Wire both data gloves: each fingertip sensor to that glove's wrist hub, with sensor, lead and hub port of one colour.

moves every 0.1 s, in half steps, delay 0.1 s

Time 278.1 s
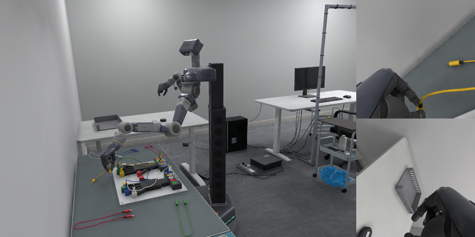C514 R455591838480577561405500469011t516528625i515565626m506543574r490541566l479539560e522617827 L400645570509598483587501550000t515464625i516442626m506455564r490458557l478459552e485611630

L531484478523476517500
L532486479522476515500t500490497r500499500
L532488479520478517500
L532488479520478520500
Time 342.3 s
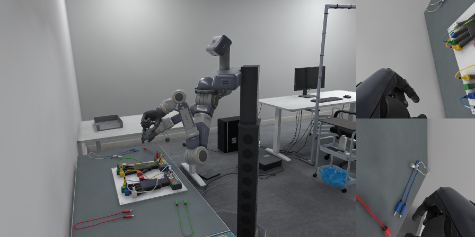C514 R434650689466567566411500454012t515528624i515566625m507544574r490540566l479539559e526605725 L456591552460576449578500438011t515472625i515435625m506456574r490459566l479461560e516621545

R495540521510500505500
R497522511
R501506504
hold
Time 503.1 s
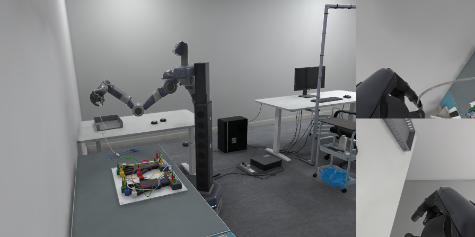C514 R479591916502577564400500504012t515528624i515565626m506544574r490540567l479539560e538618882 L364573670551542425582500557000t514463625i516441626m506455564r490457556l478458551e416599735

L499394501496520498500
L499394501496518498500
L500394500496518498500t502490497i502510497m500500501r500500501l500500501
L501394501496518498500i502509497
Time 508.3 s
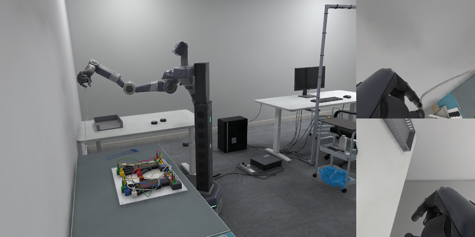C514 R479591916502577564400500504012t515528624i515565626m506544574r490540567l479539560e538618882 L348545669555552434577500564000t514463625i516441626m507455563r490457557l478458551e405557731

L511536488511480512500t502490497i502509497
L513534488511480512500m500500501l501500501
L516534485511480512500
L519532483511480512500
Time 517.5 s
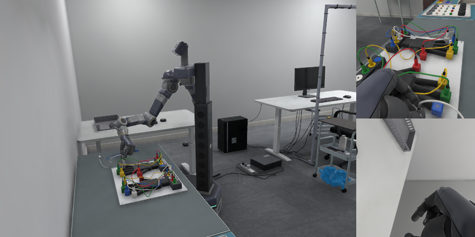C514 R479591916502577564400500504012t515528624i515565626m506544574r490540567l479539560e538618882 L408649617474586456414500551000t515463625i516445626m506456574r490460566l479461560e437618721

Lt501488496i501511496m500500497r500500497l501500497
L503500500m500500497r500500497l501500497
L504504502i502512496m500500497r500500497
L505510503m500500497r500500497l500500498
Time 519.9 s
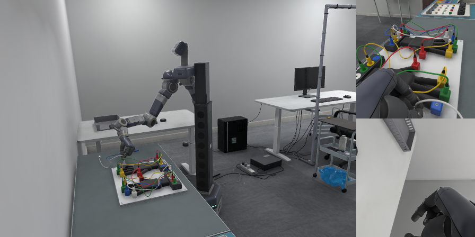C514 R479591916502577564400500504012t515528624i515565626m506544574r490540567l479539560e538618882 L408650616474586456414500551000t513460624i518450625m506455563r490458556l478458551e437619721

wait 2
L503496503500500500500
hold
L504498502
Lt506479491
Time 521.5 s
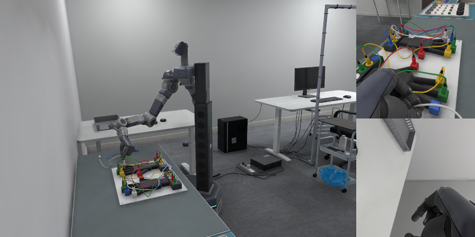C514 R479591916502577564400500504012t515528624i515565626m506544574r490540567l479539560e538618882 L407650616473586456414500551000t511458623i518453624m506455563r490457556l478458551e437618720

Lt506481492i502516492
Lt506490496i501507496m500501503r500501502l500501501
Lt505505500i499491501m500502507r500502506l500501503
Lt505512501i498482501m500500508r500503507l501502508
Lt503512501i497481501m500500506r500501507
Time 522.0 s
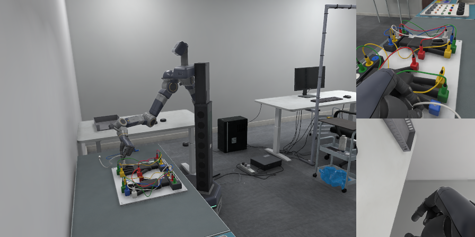C514 R479591916502577564400500504012t515528624i515565626m506544574r490540567l479539560e538618882 L407650616473586456414500551000t512460623i519451624m506456566r490458558l478459552e437618720

Li497489501m500500505
Lt500504500r500500502
Lr500500502l500500501
L503496503i500501500
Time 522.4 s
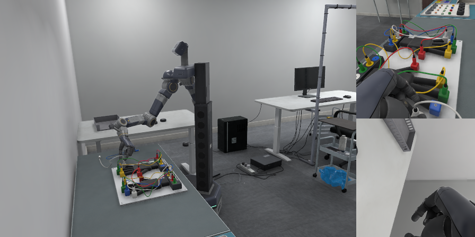C514 R479591916502577564400500504012t515528624i515565626m506544574r490540567l479539560e538618882 L408650616473586456414500551011t515471624i515434626m506457574r490460565l479461559e437618720

L509488510r500500501
L516478515500498500500
L515462516
L509446513
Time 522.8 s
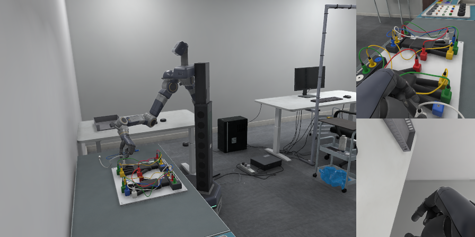C514 R479591916502577564400500504012t515528624i515565626m506544574r490540567l479539560e538618882 L409647618474586455414500551011t515472624i515434626m506457574r490460566l478461560e438619722

L508430512
L508420509
L507418507
L504424504
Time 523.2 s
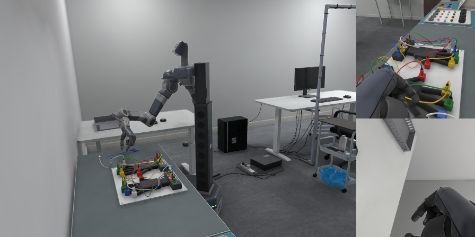C514 R479591916502577564400500504012t515528624i515565626m506544574r490540567l479539560e538618882 L411633620474586455414500551011t515472624i515434626m506457574r490460566l478461560e435618722

L503436503
L503452500
L501474499
hold
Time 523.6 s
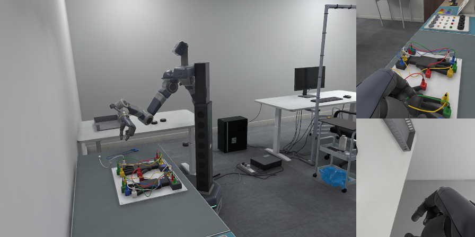C514 R479591916502577564400500504012t515528624i515565626m506544574r490540567l479539560e538618882 L411619621474586456414500551011t515472624i515434626m506457574r490460566l478461560e431613720

hold
L503500500
hold
hold
L503500500
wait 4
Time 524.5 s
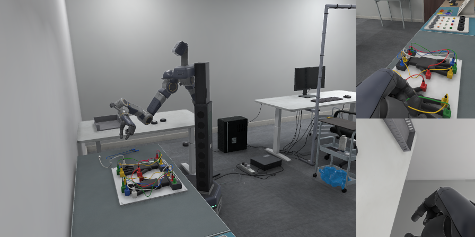C514 R479591916502577564400500504012t515528624i515565626m506544574r490540567l479539560e538618882 L411618621474586455414500551011t515472624i515434626m506457574r490460566l478461560e431613720

L501494499500504500500
L499484499503510500500e503500492
L494474500503516500500e508502485
L493468501501524501500e512502484
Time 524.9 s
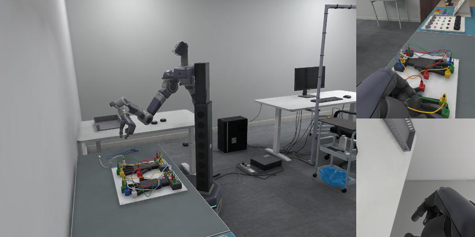C514 R479591916502577564400500504012t515528624i515565626m506544574r490540567l479539560e538618882 L411616621472586458416499555011t515472624i515434626m506457574r490460566l478461560e431613719

L490460504500532500500e515504481
L484450509500540497500e518504476
L479444516497548494500e523504472
L475436523493556493500e527504470
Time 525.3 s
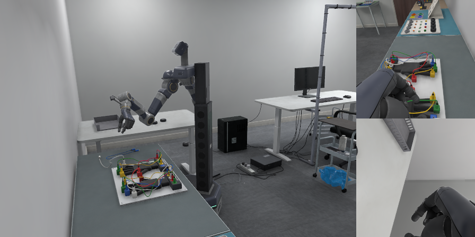C514 R479591916502577564400500504012t515528624i515565626m506544574r490540567l479539560e538618882 L407606623463587467434500575011t515472624i515434626m506457574r490460566l478461560e434614715

L470434535488564489500e529506469
L468432548483572483500e531506469
L467434562477578477500e536506468
L467440578470584473500e539504468
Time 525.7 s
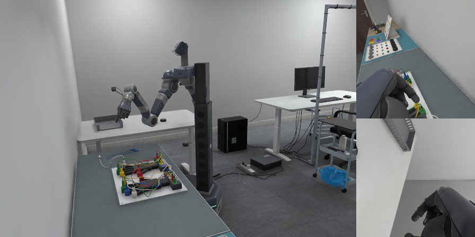C514 R479591916502577564400500504012t515528624i515565626m506544574r490540567l479539560e538618882 L399592632458588478480515597011t515472624i515434626m506457574r490460566l478461560e441615708

L471450593464588468500e541506471
L476460605460590464500e543504473
L482472612455592462500e543502473
L491486618453592462500e542502475
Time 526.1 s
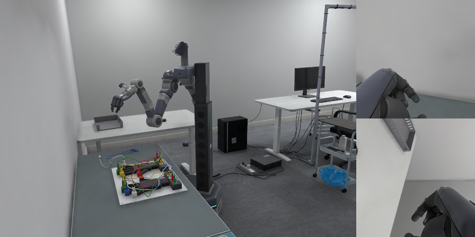C514 R479591916502577564400500504012t515528624i515565626m506544574r490540567l479539560e538618882 L393582653468592476549538578011t515472624i515434626m506457574r490460566l478461560e449616701

L500500620451588460500e542502478
L509510618451586463500e542500481
L515518613454582466500e540502485
L521524605456578469500e537502488
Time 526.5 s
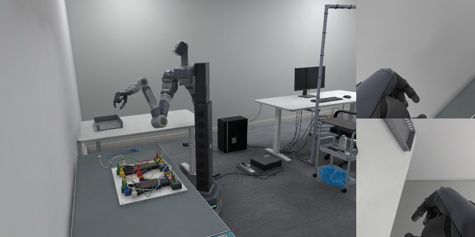C514 R479591916502577564400500504012t515528624i515565626m506544574r490540567l479539560e538618882 L394583679473588461593534513011t515472624i515434626m506457574r490460566l478461560e459616696

L527526594460572474500e533502489
L529526581466562480500e529500493
L527524570471554483500e523500493
L525520555477544486500e517498495
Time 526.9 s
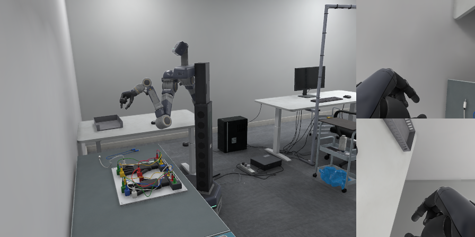C514 R479591916502577564400500504012t515528624i515565626m506544574r490540567l479539560e538618882 L399588699466580450590512458011t515472624i515434626m506457574r490460566l478461560e466617694

L521514538484532491500e513498496
L513508523492520494500e509500498
L507504510497510497500
hold
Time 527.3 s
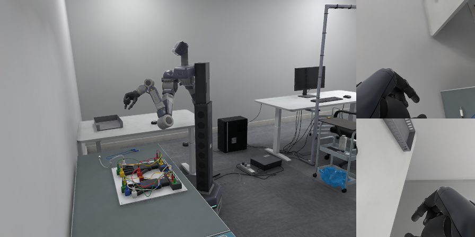C514 R479591916502577564400500504012t515528624i515565626m506544574r490540567l479539560e538618882 L402591707460576449579500438011t515472624i515434626m506457574r490460566l478461560e469617693

L501500499
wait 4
L501498499
hold
hold
B500501501
B496507507
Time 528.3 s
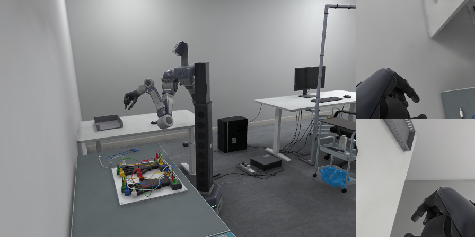C514 R479591916502577564400500504012t515528624i515565626m506544574r490540567l479539560e538618882 L402591707460577450578500438011t515472624i515434626m506457574r490460566l478461560e470617693

B490517519
B482529533
B476539544
B471546552
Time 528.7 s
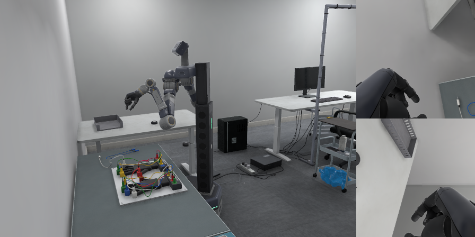C514 R473592908499577564400500498012t515528624i515565626m506544574r490540567l479539560e534618875 L408590694463576447582500442011t515472624i515434626m506457574r490460566l478461560e476617683

B469550556
B468550557
B470546554
B474540547
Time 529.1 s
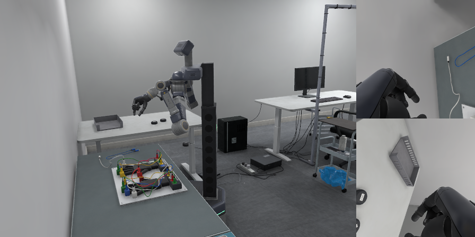C514 R460591872488576563402500482012t515528624i515565626m506544574r490540567l479539560e524618852 L431591651472577442590500457011t515472624i515434626m506457574r490460566l478461560e500617653

B480532537
B487522525
B494510512
B498507508
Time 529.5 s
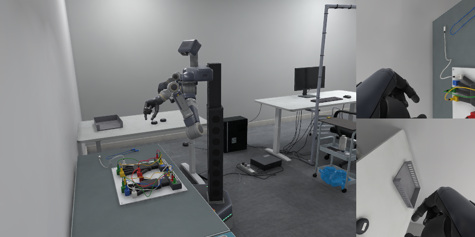C514 R454590847480576562405500470012t515528624i515565626m506544574r490540567l479539560e520618836 L452591624479577440595501468011t515472624i515434626m506457574r490460566l478461560e519616635

B498516516
B495530531
B491543544
B488552553
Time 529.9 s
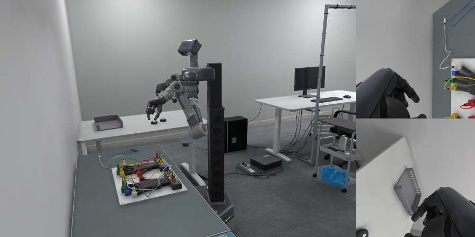C514 R448592839477577559406499465012t515528624i515565626m506544574r490540567l479539560e516618828 L458590616483576437596500473011t515472624i515434626m506457574r490460566l478461560e526617627

B487557557
B487557558
B487553555
B489546549
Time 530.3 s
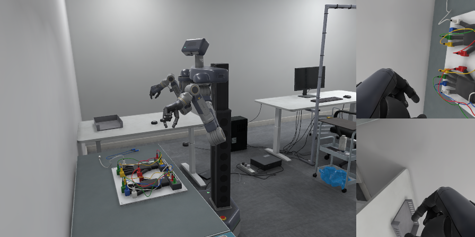C514 R439590796467576556414500449012t515528624i515565626m506544574r490540567l479539560e506618799 L487591578493577436600500490011t515472624i515434626m506457574r490460566l478461560e551617604

B492537539
B495525526
B498511512
B500507508
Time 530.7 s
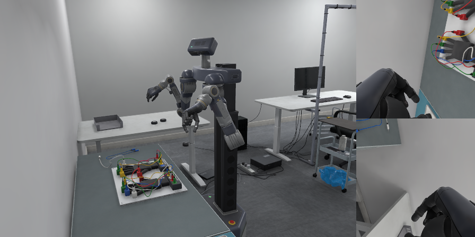C514 R437590767461576551421500439012t515528624i515565626m506544574r490540567l479539560e503618779 L511591556501577436600501502011t515472624i515434626m506457574r490460566l478461560e571616590

B503515516
B505530530
L508508482 B506543542
B507552551
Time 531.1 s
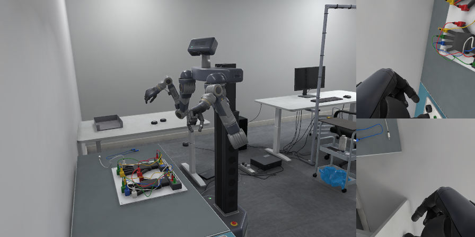C514 R433592758458577548424499435012t515528624i515565626m506544574r490540567l479539560e500618769 L518589551505576435600500508011t515472624i515434626m506457574r490460566l478461560e578617584

B508557556
B507558557
B506555555
B506549550
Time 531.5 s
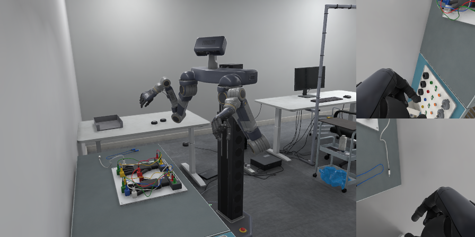C514 R430591710451576541436500423012t515528624i515565626m506544574r490540567l479539560e493618736 L549591521515577438597500524011t515472624i515434626m506457574r490460566l478461560e601617567

B506540541
B504529529
B502515515
hold
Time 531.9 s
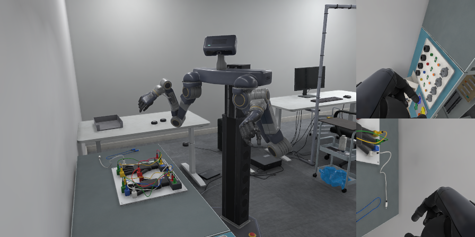C514 R434590676445576535446500416012t515528624i515565626m506544574r490540567l479539560e492618710 L575592504523577441593500536011t515472624i515434626m506457574r490460566l478461560e620617556

hold
hold
hold
hold
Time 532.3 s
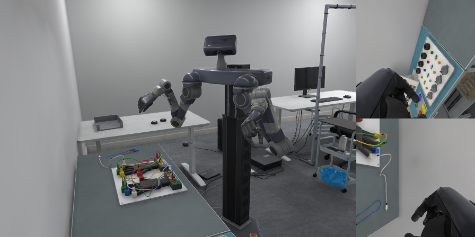C514 R433591677446577534447499415012t515528624i515565626m506544574r490540567l479539560e492618709 L575590505524576440593500537011t515472624i515434626m506457574r490460566l478461560e621617556

hold
hold
hold
hold
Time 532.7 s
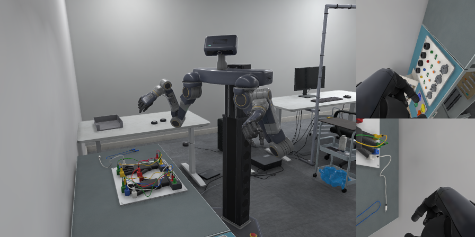C514 R433591675445577534447500415012t515528624i515565626m506544574r490540567l479539560e492618709 L576591504524577440593500537011t515472624i515434626m506457574r490460566l478461560e621617556

hold
R503504500 L503504500
R503516500e500516500 L503516500e500516500
R501530501e497532503 L501532501e500532497
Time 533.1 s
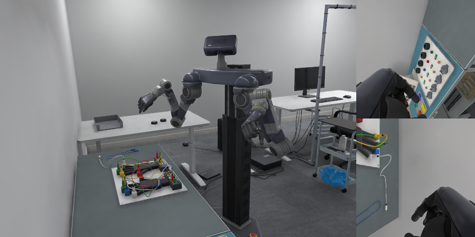C514 R433591675445577534447500415012t515528624i515565626m506544574r490540567l479539560e492618709 L576591504524577440593500537011t515472624i515434626m506457574r490460566l478461560e621617556

R501544501e501544499 L501544501e499544501
R501552501e510552491 L501552501e494552511
R501548501e507548493 L501548501e497548508
R501542501e501542499 L501540501e499542501
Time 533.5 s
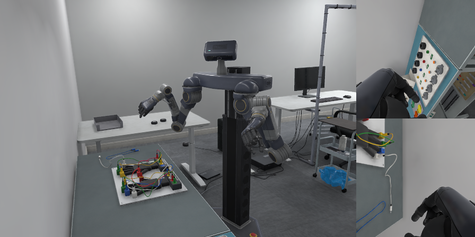C514 R433601675445577534447500415012t515528624i515565626m506544574r490540567l479539560e493628708 L576601504524577440593500537011t515472624i515434626m506457574r490460566l478461560e620627558

R501538501e499540501 L501538501e501538499
R501534501e494534505 L501534501e505534493
R501522501e484522512 L501522501e509522484
hold
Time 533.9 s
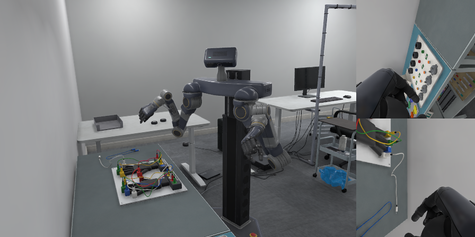C514 R433610675445577534447500415012t515528624i515565626m506544574r490540567l479539560e493636708 L576610504524577440593500537011t515472624i515434626m506457574r490460566l478461560e621635558

hold
hold
hold
hold
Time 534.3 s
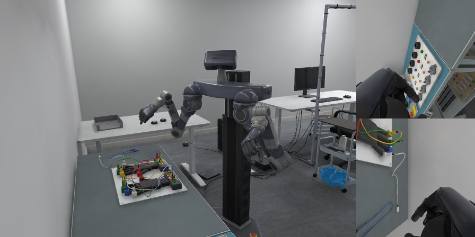C514 R433611675445577534447500415012t515528624i515565626m506544574r490540567l479539560e491637709 L576611504524577440593500537011t515472624i515434626m506457574r490460566l478461560e622636556

R483510496501506501500
R462520491503514503500
R443528484503518506500
R429534480505522509500
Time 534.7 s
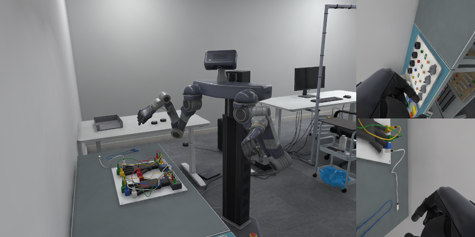C514 R429613675447576537442500418012t515528624i515565626m506544574r490540567l479539560e491638707 L576611504524577440593500537011t515472624i515434626m506457574r490460566l478461560e621636556

R419538479507526507500
R415540477507526507500
R412542477507524507500e471496480
R411540478507524507500e464490481
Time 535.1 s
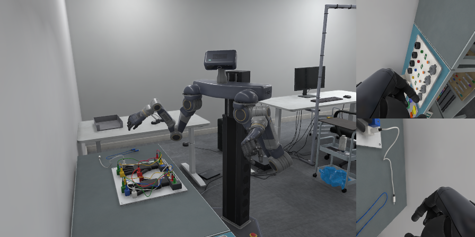C514 R412621670451572550428500430012t515528624i515565626m506544574r490540567l479539560e487640700 L576611504524577440593500537011t515472624i515434626m506457574r490460566l478461560e621636556

R411540478507526507500e457486476
R412542477507524507500e452484473
R411542478507524507500e449480470
R410542481508524506500
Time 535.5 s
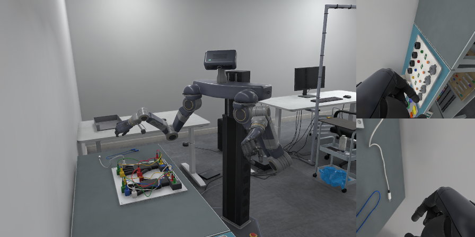C514 R392630666459566563416500445012t515528624i515565626m506544574r490540567l479539560e477637696 L576611504524577440593500537011t515472624i515434626m506457574r490460566l478461560e621636556

R412544482508524506500
R413548481507524505500
R416552484507524505500
R419556487507524505500
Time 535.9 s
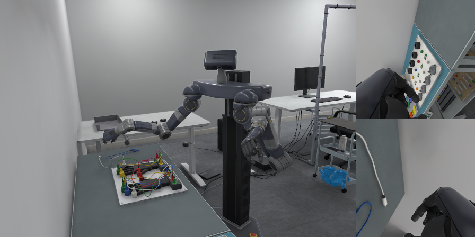C514 R373640662470561574408501462012t515528624i515565626m506544574r490540567l479539560e465631686 L576611504524577440593500537011t515472624i515434626m506457574r490460566l478461560e622636556

R431558495505520503500
R446556500503516503500
R468550507501510504500
R487538512500504503500
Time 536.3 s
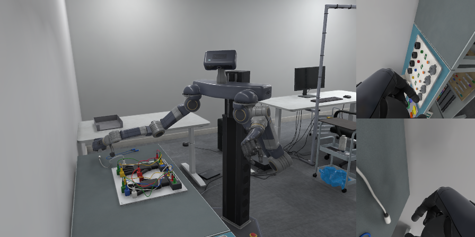C514 R359652660481557580403501476012t515528624i515565626m506544574r490540567l479539560e455622672 L576611504524577440593500537011t515472624i515434626m506457574r490460566l478461560e622636556

R495520510
R500506503
hold
hold
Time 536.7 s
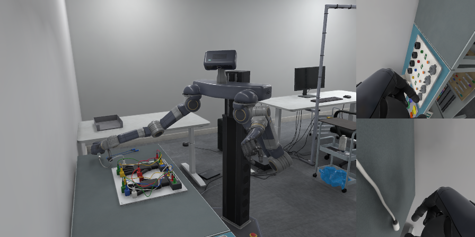C514 R356659661482556581402500479012t515528624i515565626m506544574r490540567l479539560e455621669 L576611504524577440593500537011t515472624i515434626m506457574r490460566l478461560e622636556

hold
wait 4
R501510507499496501500t500503499i500496499
R499522514500494503500t501510498i501489497m500499498r500500498l500501498
R498528515500494503500t500504499i500496499m500499500r500500499l500501500
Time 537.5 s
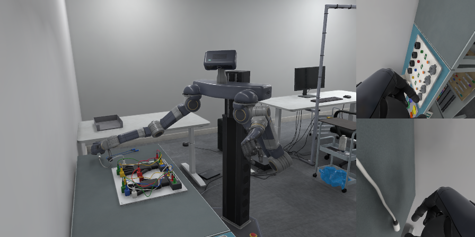C514 R355659662481556580403499478011t515528624i515564625m506544574r490540567l479539560e455622670 L576611504524577440593500537011t515472624i515434626m506457574r490460566l478461560e622636556

R499528511500496503500t501510497i502490497m500500498r500500498l500500499
R501524507t499496502i499506502m500500501r500500501l500500501
R500520503
R501516501t499493502i498509502
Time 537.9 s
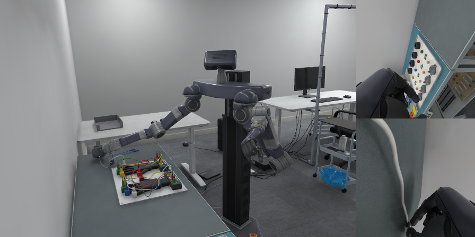C514 R355665664478556580403498475000t516537622i517555623m506544573r490540565l478539559e457624671 L576611504524577440593500537011t515472624i515434626m506457574r490460566l478461560e622636556

R501510501t500497500i499503500
Ri500503500
Rt502498501
Rt502498501i499503501
